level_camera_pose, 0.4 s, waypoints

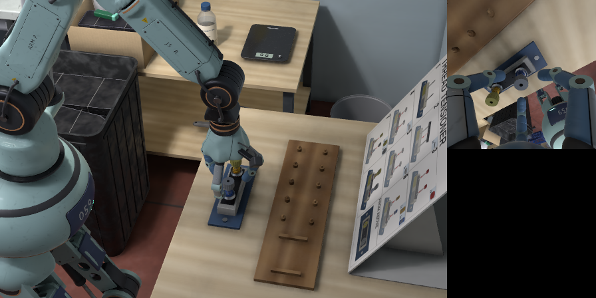R -37 1100 1113, 0 100 0, -98 0 -19, 60, tips 0 -38 139, 33 19 140, -33 19 140. Base. Camera 1182, -3 67 74, 100 4 0
R491775528500600500402500481060t500500500i500500500m500500500 B500500500

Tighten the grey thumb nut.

R486752529500600500402500481060m500501500
